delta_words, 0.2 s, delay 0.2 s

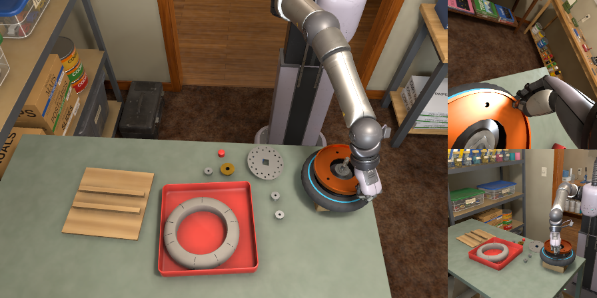R 356 845 469, -6 97 23, 39 24 -89, 0, tips 14 34 104, 19 42 104, 5 44 104, -9 36 47. Base. Camera 984, 0 81 58, 100 0 0

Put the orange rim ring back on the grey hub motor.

R down 3 tipaway 0t507542468i495481488m498480486r500500500 B500500500
